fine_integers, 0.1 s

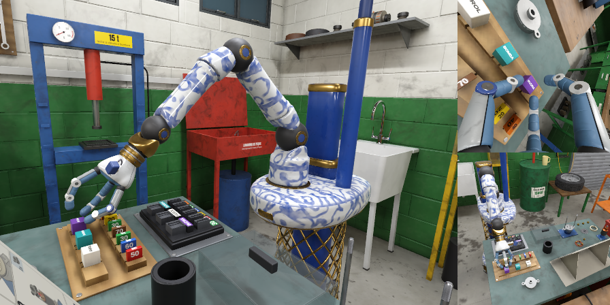R 709 -111 67, 71 -7 -70, 26 -90 35, 40, tips 0 -28 147, 24 14 147, -24 14 147. Base. Camera 863 528 335, -67 -71 -21, -73 68 3
70937,-11088,6700,26416,5579,10855,3996,0,-2780,14685,2427,1413,14666,-2426,1412,14661,0,0,0

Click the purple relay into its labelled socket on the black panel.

71884,-11509,5479,26325,5589,10915,3685,0,-2480,14685,2227,1213,14666,-2226,1312,14661,-6,1,1
